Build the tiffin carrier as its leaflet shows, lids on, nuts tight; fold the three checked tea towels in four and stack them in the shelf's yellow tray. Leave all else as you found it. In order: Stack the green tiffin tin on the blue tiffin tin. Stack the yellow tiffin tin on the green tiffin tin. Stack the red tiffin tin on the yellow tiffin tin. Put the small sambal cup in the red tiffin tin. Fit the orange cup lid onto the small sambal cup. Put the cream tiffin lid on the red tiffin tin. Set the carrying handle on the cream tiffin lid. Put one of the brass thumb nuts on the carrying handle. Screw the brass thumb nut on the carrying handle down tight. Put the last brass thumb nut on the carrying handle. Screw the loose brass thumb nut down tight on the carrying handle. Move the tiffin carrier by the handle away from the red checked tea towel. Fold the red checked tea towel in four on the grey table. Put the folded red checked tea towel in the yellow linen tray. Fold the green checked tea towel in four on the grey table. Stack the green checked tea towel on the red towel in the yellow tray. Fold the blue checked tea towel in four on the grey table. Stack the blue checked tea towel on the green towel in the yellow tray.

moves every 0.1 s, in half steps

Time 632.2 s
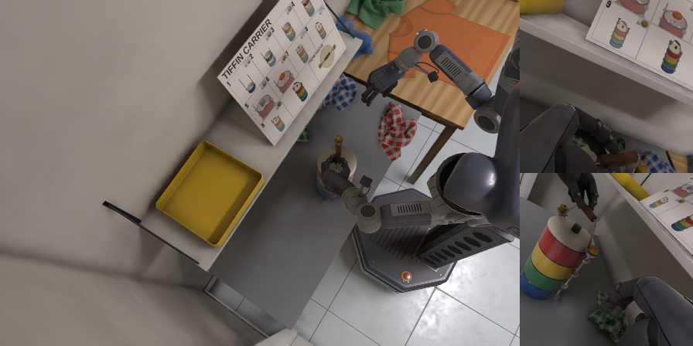C569 R560806426481598491412479457059t515510624i524584625m507584625r490540566l479540560e640780391 L522796366521547586597500476010t515465624i524441625m506440625r490457556l478458551e614770316

hold
hold
Lt503483494m500514493
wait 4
Le499500511
Le497498530
Le495496542
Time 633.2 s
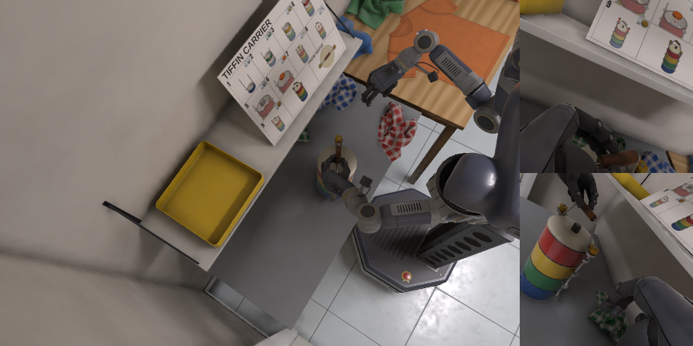C569 R560806426481598491412479457059t515510624i524584625m507584625r490540566l479540560e640780391 L522796366521547586597500476010t516465624i524441625m506440625r490457556l478458551e614770319

Le493494546
Le492492548
Le489492548
Le487492549
Le483490550
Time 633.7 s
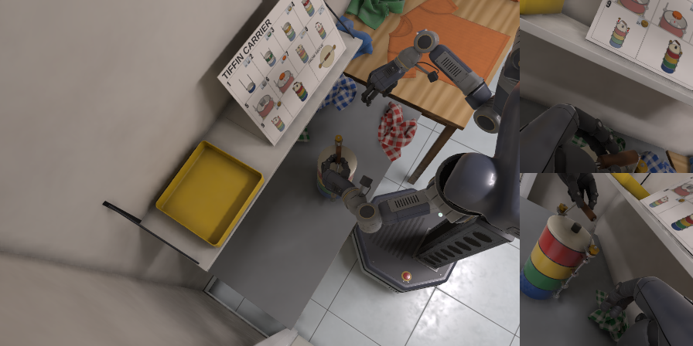C569 R560806426481598491412479457059t515510624i524584625m507584625r490540566l479540560e640780391 L522796366521547586597500476010t516465624i524441625m506440625r490457556l478458551e611768332

Le482488551
Le479486551
Le478484550
Le476486545
hold
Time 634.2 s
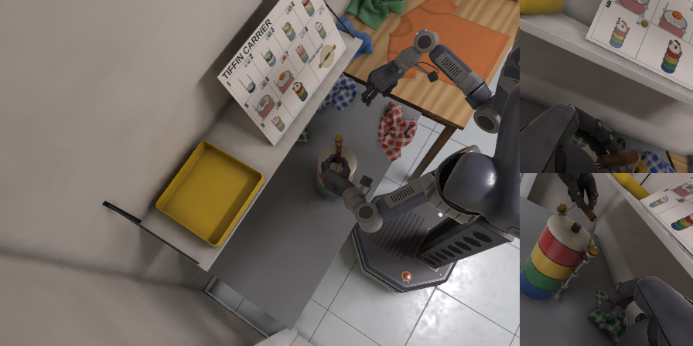C569 R560806426481598491412479457059t515510624i524584625m507584625r490540566l479540560e640780391 L522796366521547586597500476010t516465624i524441625m506440625r490457556l478458551e606764346

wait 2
Lt501491497i499503499m500507497
Lt500501500i500501500m500501500
Lt500501500i500498500m500499500
Lt500502500i500497500m500497500
Lt500503500i500496500m500496500
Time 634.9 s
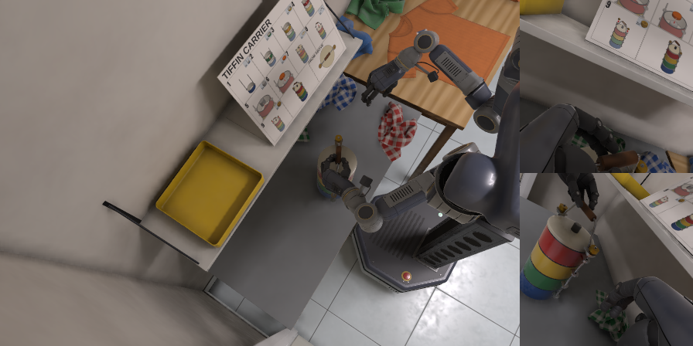C569 R560806426481598491412479457059t515510624i524584625m507584625r490540566l479540560e640780391 L522795366521547586597500476015t515468624i524438625m507437625r490457556l478458551e605764346

Lt500508500i500492500m500492500r500501502l500501501
Lr500504503l500502504
Lm500496500r500501505l500501503
Lr500501504l501501505
Lr500499505
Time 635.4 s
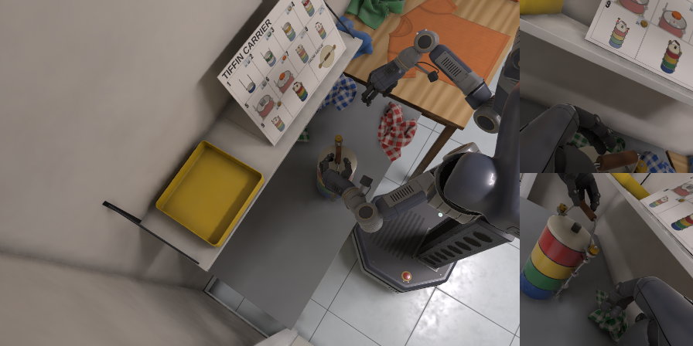C569 R560806426481598491412479457059t515510624i524584625m507584625r490540566l479540560e640780391 L522795366521547586597500476030t515475624i524431625m507431626r490459561l478460556e605764346

Lr500501505l500500503
Lr500501504l500500502
Lr500500502l500500502
Lr500500501
hold
L501498499497500500500
L501498499493500501500
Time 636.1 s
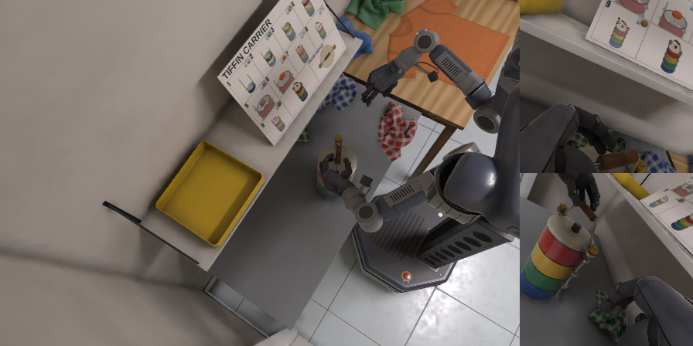C569 R560806426481598491412479457059t515510624i524584625m507584625r490540566l479540560e640780391 L522796366521548585597500476030t515476624i524431625m507431626r490460566l478460559e606763346

L501496501489500502500e507490507
L503496503483498505500
L503496503477498504500
L504496504473498506500
L503494506470498505500t500501500i500499500m500499500
